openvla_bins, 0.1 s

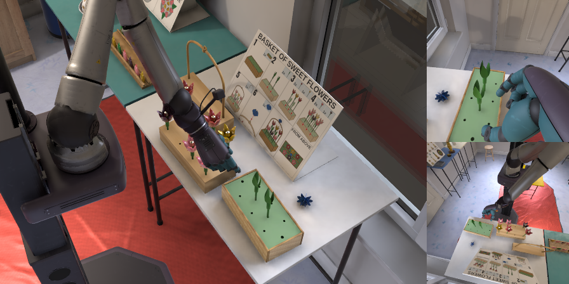R 56 52 1569, 49 39 78, 33 74 -58, 33, tips 15 14 124, 15 80 126, 7 44 75, -10 40 66, -22 39 60. Base. Camera 2284, 0 -62 -78

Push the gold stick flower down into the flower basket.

125 124 130 131 124 114 88 128 128 128 128 128 128 128 128 128 128 128 128 128 128 128 128 128 128
